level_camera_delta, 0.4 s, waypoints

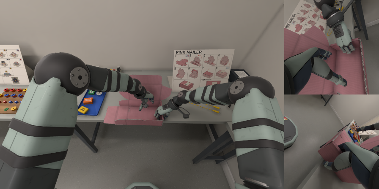R 119 623 376, -1 100 0, -100 -1 -7, 21, tips 13 23 105, 17 57 105, 4 57 105, -10 57 102. L 24 535 407, -10 99 -9, -73 -13 -67, 81, tips 12 11 103, 18 -89 104, 3 -90 105, -11 -90 102. Base. Head 0 47. Camera 1446, 0 74 68, 100 0 0

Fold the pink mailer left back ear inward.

R498476500500500500511t500493500i500506500m500506500r500507500 L402496477502516498499t500500500i500501500m500500500 B500500500
